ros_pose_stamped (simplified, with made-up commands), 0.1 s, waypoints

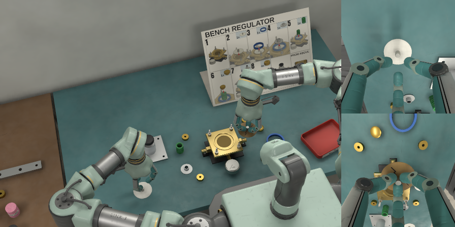R 465 -80 126, 1 0 -100, -87 50 -1, 8, tips 0 -11 146, 11 6 147, -11 6 147. L 403 318 59, 0 0 -100, 86 50 0, 24, tips 0 20 147, 18 -10 147, -17 -10 147. Base. Camera -473 340 1523, 61 -10 -79, -25 -96 -7
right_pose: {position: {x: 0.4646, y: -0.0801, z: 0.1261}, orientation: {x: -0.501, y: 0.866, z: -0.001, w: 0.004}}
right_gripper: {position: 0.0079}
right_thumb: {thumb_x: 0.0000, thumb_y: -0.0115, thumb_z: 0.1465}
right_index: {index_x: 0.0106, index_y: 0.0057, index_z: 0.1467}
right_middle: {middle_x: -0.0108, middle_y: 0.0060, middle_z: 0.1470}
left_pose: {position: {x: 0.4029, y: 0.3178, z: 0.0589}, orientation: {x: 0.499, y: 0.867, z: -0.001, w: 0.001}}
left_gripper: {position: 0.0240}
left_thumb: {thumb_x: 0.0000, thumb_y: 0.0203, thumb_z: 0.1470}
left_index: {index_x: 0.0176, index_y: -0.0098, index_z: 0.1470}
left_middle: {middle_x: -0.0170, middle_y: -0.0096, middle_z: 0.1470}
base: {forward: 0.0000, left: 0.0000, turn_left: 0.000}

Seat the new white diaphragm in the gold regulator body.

right_pose: {position: {x: 0.4461, y: -0.1450, z: 0.1247}, orientation: {x: -0.503, y: 0.864, z: 0.001, w: 0.002}}
right_gripper: {position: 0.0000}
right_thumb: {thumb_x: 0.0000, thumb_y: -0.0069, thumb_z: 0.1446}
right_index: {index_x: 0.0042, index_y: 0.0019, index_z: 0.1440}
right_middle: {middle_x: -0.0042, middle_y: 0.0024, middle_z: 0.1440}
left_pose: {position: {x: 0.4024, y: 0.3210, z: 0.0544}, orientation: {x: 0.498, y: 0.867, z: 0.002, w: -0.003}}
left_gripper: {position: 0.0226}
left_index: {index_x: 0.0176, index_y: -0.0097, index_z: 0.1470}
left_middle: {middle_x: -0.0168, middle_y: -0.0096, middle_z: 0.1470}
base: {forward: -0.0001, left: 0.0000, turn_left: 0.000}
